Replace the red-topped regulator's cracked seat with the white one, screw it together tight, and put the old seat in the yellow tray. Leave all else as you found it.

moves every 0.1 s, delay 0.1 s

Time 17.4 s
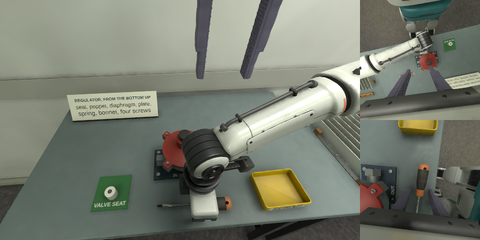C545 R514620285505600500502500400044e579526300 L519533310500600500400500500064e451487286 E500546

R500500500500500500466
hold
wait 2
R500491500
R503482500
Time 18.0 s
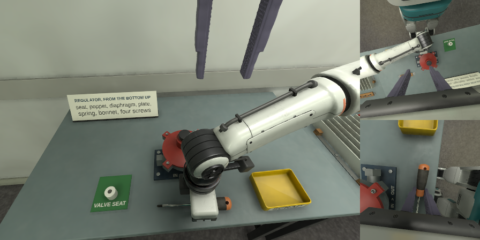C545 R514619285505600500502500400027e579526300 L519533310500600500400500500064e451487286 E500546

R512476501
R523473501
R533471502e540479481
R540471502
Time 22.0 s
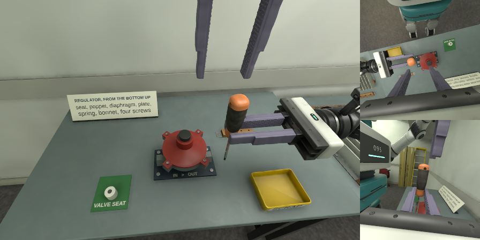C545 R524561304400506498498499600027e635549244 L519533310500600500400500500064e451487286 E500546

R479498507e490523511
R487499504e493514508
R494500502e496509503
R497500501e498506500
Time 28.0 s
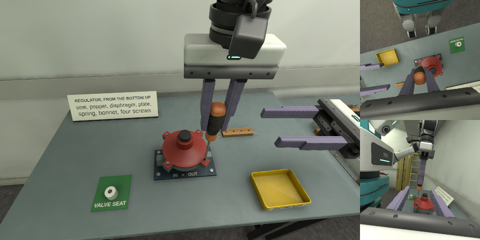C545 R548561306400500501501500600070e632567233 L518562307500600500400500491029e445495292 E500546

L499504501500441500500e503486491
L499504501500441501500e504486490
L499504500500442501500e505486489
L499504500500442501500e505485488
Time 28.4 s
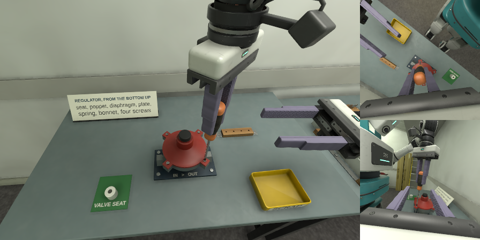C545 R548561306400500501501500600070e632567233 L518562307500600500444500417029e446489288 E500546

L498504500500441500500e506485487
L498504500500441500500e507485486
L499503499500442501500e509485484
L499503499500442501500
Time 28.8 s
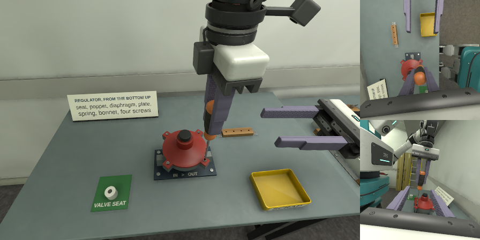C545 R548560306400500501501500600070e632567233 L518561307501600500538500408029e448481281 E500546

L499503498500441501500
L499503498499441501500e513485481
L499503498499442501500
L500503498500442501500
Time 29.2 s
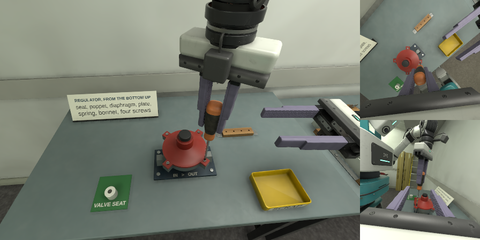C545 R548560306400500501501500600070e632566233 L517561307501600500592499461029e452476275 E500546

L500503498500441501500e506496492
R500500500 L500503498499441500500e501500500
L500503499499442500500e501500500
L501503498499442500500e503500499
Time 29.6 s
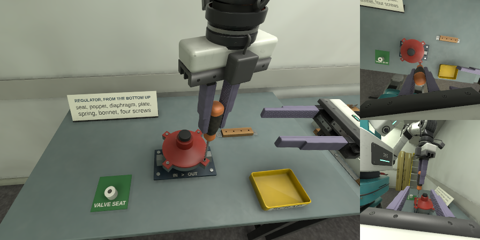C545 R548560306400500501501500600070e632566233 L517561307501600500583499555029e455473270 E500546

L501502498499445500500e502500499
L501498499499466500500
L500495499499492500500
L500494499500522500500
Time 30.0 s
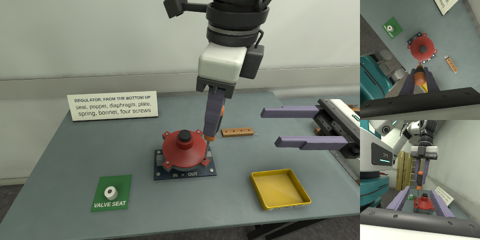C546 R548560306400500501501500600070e632566233 L518561306500600500536500593029e455472269 E500546

L500497500500546500500
L499500501500556500500
L499500502500557500500
L499500501500558500500
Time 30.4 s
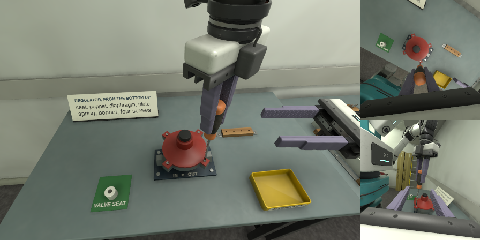C546 R548560306400500501501500600070e632566233 L518560306500600500581500559029e451476275 E500546

L500500501500558500500
L500500501500557500500
L500500501500557500500
L501500501500558500500e495514513
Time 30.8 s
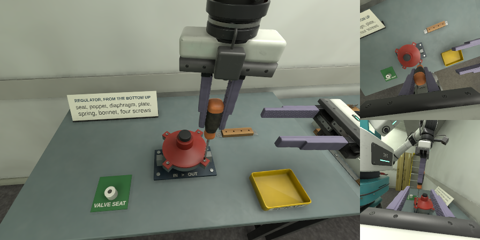C546 R548560306400500501501500600070e632566233 L517560307500600500597500476029e447483283 E500546

L501500501499558500500
L501500500499558500500
L501500500500558500500
L501500500500558500500e498513508
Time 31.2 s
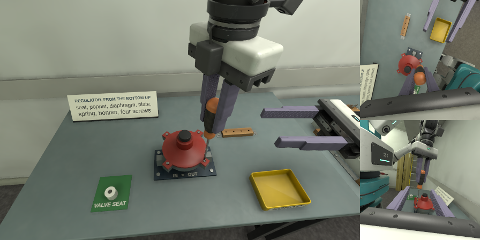C546 R548561306400500501501500600070e632566233 L518560307500600500533500405029e445492290 E500546

L501500500500558500500e499508505
L501500500500558500500
L501500499500557500500
L501500499500557500500e500512506
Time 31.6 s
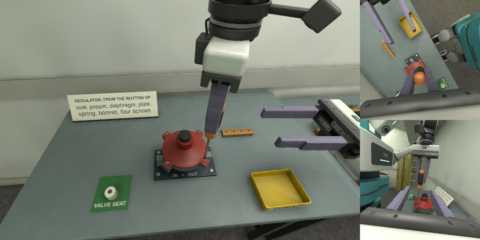C545 R548561306400500501501500600070e632566233 L518560307500600500457500410029e444495292 E500546

L501500499500558500500
L501500499500558500500
L500500499500558501500
L500501499500558501500e501511505
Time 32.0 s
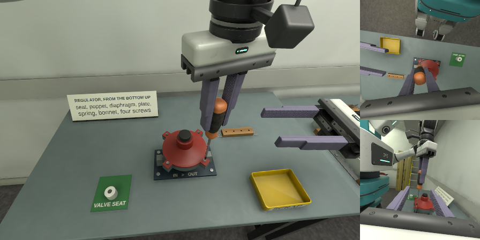C545 R548560306400500501501500600070e632566233 L518560307500600500403500475029e444501295 E500546

L500502499500554500500
L500504499500534500500
L500506500
L500505500
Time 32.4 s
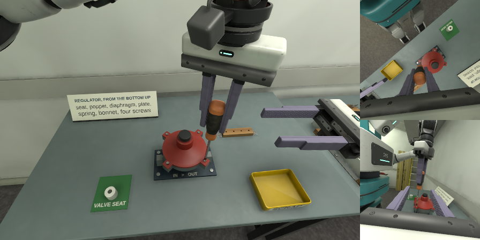C545 R548560306400500501501500600070e632566233 L518561306500600500411500546029e445506297 E500546

hold
hold
L500503501500475500500
L500503501500451500500e498489495
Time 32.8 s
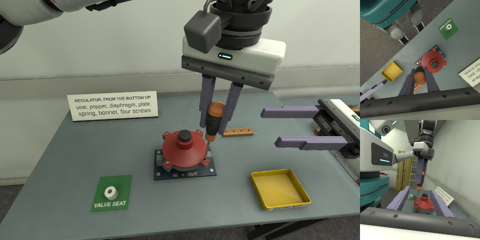C545 R548560306400500501501500600070e632566233 L518562306500600501412500547029e445506298 E500546

L500503501500442500500
L499503501500441500500
L499503501500441500500
L499503501500441500500e499486493
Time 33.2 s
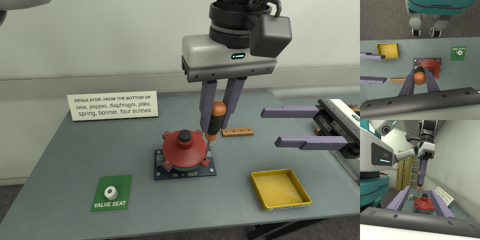C545 R548560306400500501501500600070e632566233 L518561307500600500405500470029e444501295 E500546

L499503501500441500500
L499503501500441500500
L499503500500441500500
L499503500500441500500e502484490
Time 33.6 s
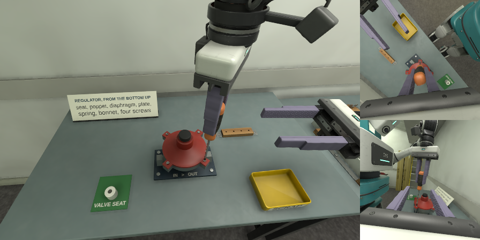C545 R548560306400500501501500600070e632566233 L518561307500600500462500407029e444496293 E500546

L499503500500441500500
L499503500500440501500
L499503499499440501500
L499503499500441500500e505483486
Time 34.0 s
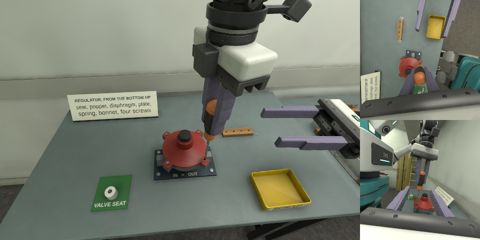C545 R548560306400500501501500600070e632566233 L518561307500600500548500412029e445489288 E500546

L499503498500441500500
L499503498500441501500
L500503499499441501500
L500503499499441500500
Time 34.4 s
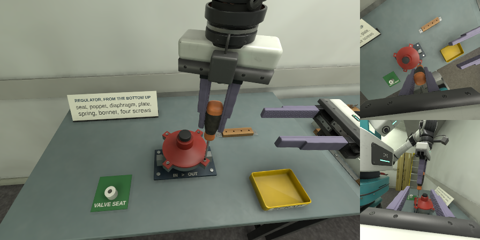C545 R548560306400500501501500600070e632566233 L518561307501600500598500481029e447482282 E500546

L500503498499441500500e513484481
L500503498500441500500
L501503498500441501500
L501502499499444501500
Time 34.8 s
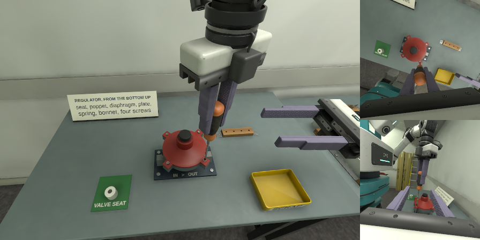C545 R548560306400500500500500600070e632566233 L518561306501600500577499563029e452475274 E500546

L501498500499465500500e505497495
L500495499499491500500
L499494500499522500500
L499497500500546500500
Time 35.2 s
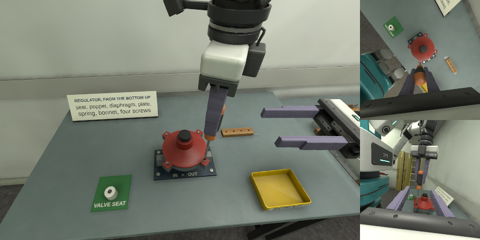C546 R548560306400500501501500600070e632566233 L518560306500600500537500593029e454473271 E500546

L499500501500555500500
L499500501500557500500
L500500501500558499500
L500500501500558499500
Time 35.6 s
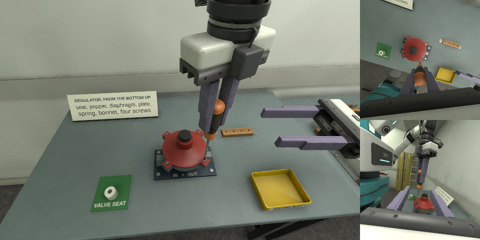C546 R548560306400500501501500600070e632566233 L517560306500600500591500540029e449479278 E500546

L500500501500557500500
L500500501500557500500
L501500501500558500500
L501500500500558500500e498513510
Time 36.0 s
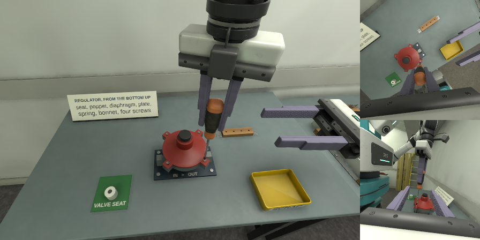C545 R548560306400500501501500600070e632566233 L517560307500600500589500455029e445486286 E500546

L501500500500558500500
L501500500500558500500
L500500501500558500500e499511508
L500500500500558500500
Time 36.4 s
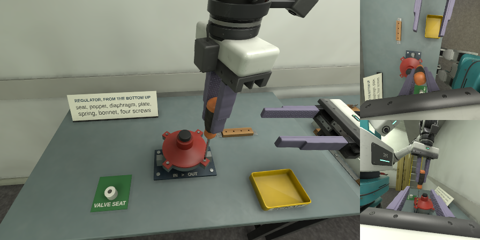C545 R548560306400500501501500600070e632566233 L518560307500600500522500402029e444493291 E500546

L501500499500558500500e500510506
L501500500500557500500
L501499500500557500500
L500500499500558500500
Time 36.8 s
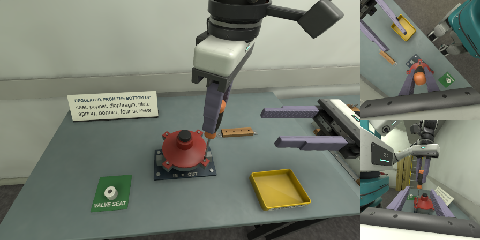C545 R548561306400500501501500600070e632566233 L518560307500600500439500421029e444497293 E500546

L500500499500558501500
L500500499500558501500e502510504
L501501499500558500500
L500502499500554500500
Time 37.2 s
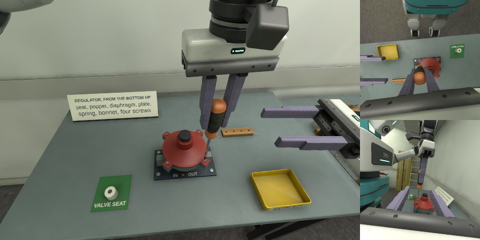C545 R548560306400500501501500600070e632566233 L518560307500600500400500497029e445503296 E500546

L500504500500533500500
L500506500500512500500
L500505500
hold
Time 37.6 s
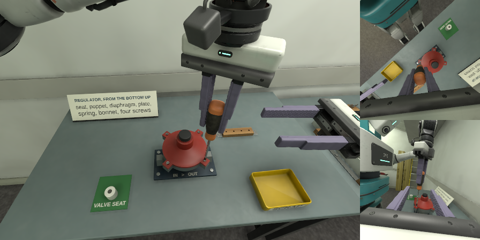C546 R548560306400500501501500600070e632566233 L518561307500600500412500547029e445507298 E500546

hold
L500503500500475500500
L500503500500450500500
L500503501500442500500e498487495
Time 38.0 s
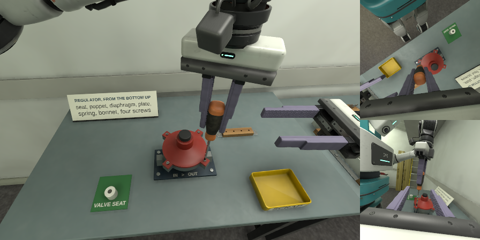C545 R548560306400500501501500600070e632566233 L518561307500600501403500524029e445506298 E500546

L500503501500441500500
L499503501500441500500
L499503501500441500500
L499503501500441500500e500487493
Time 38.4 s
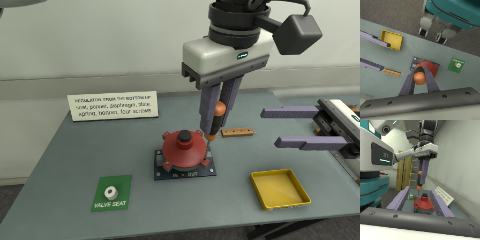C545 R548561306400500501501500600070e632567233 L518561307500600500419500441029e444501295 E500546

L499503500500441500500
L499503500500441500500
L499503500500441500500e501484490
L499503500500441500500
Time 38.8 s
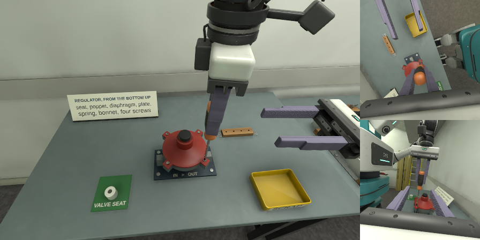C545 R548560306400500501501500600070e632566233 L518561307500600500494500400029e444495292 E500546

L499503500500440501500
L499503499500440501500
L499503499500441500500
L499503499500441500500e506483486
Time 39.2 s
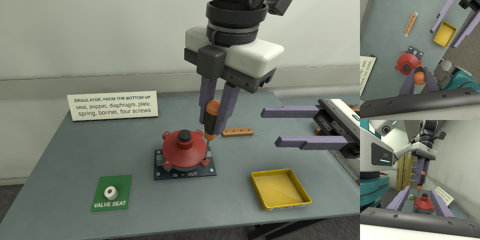C545 R548560306400500501501500600070e632566233 L518561307500600500574500433029e445489288 E500546

L500503499499441501500
L500503499499441501500
L500503499500441501500
L500503498500441500500e512483482
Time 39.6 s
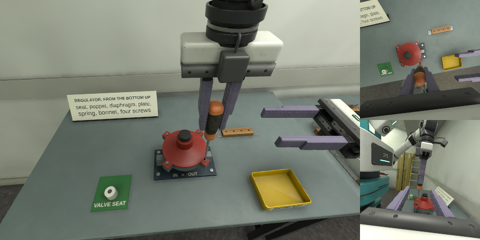C545 R548560306400500501501500600070e632566233 L517561307500600500599500514029e447482282 E500546

L500503499500441500500
L501503499499441500500
L501502499499445501500
L501498499500465501500
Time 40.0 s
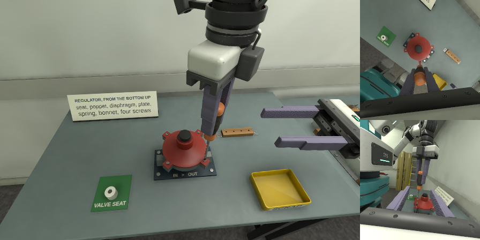C545 R548561306400500500500500600070e632566233 L518561307501600500553500585029e452475274 E500546

L500495499500491500500
L499494500499522500500
L499497501500546500500
L500500501500555500500
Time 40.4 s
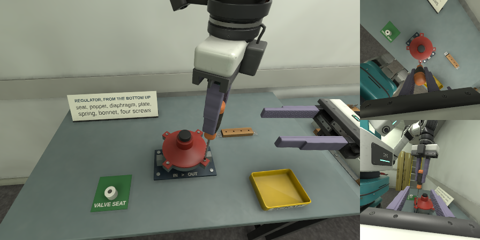C545 R548560306400500501501500600070e632566233 L518560306500600500558500582029e453474272 E500546

L500500500500557500500e490512516
L500499501500558500500
L499500501500558500500
L499500501500557500500
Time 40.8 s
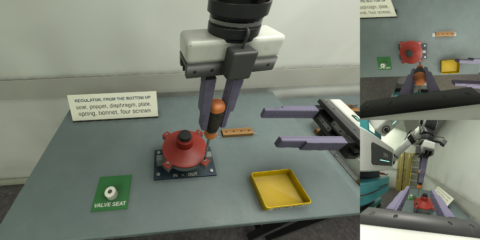C545 R548561306400500501501500600070e632566233 L518560306500600500600500508029e449480280 E500546

L500500500500557500500
L501500500500558500500e495515512
L500500501499558500500
L500500501499558500500
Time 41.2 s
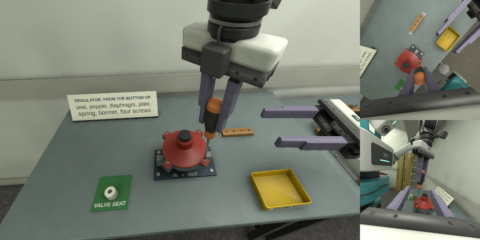C545 R548560306400500501501500600070e632566233 L518559307500600500570500428029e445487286 E500546

L501500501500558500500e498513510
L501500500500558500500
L501500499500558500500
L501500500500558500500
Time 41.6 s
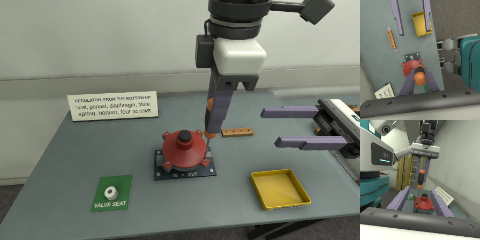C545 R548561306400500501501500600070e632566233 L518560307500600500489500401029e444494291 E500546

L500500500500558500500
L500500500500557500500e500511506
L501500500500557500500
L501500499500558500500
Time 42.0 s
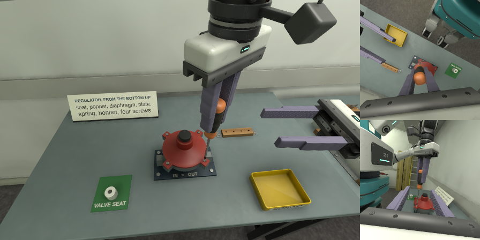C546 R548561306400500501501500600070e632566233 L518560307500600500417500445029e444500295 E500546

L500500499500558501500
L500501499500558501500
L500502499500554500500e501508503
L500505499500534500500
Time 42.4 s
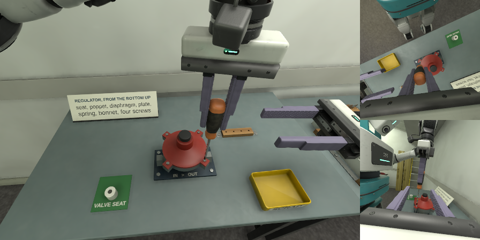C545 R548561306400500501501500600070e632566233 L518560307500600500404500529029e445506297 E500546

L500506500
L500504500
hold
hold
L500503501500475500500
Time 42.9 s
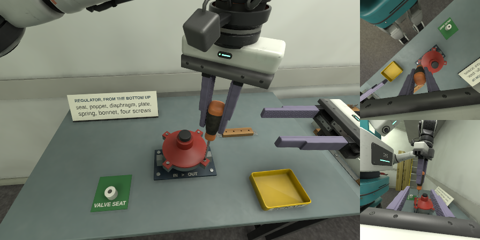C545 R548560306400500501501500600070e632566233 L518561307500600501412500547029e445507298 E500546

L500503501500451500500
L500503501500442500500
L499502501500441500500
L499503501500441500500
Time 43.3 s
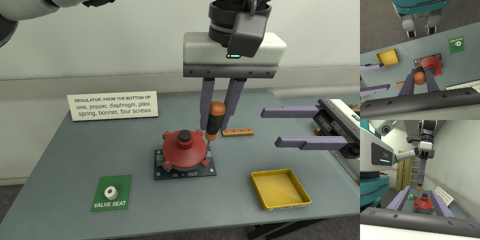C545 R548560306400500501501500600070e632566233 L518561307500600500400500492029e445504297 E500546

L499503501500441500500e499486493
L499503500500441500500
L499502500500441500500
L499503500500441500500
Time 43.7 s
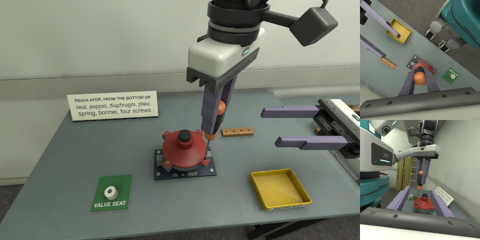C545 R548560306400500501501500600070e632566233 L518561307500600500443500418029e444499294 E500546

L499503500500441500500
L499503500500441501500e503484490
L499503500499440501500
L499503499500440500500
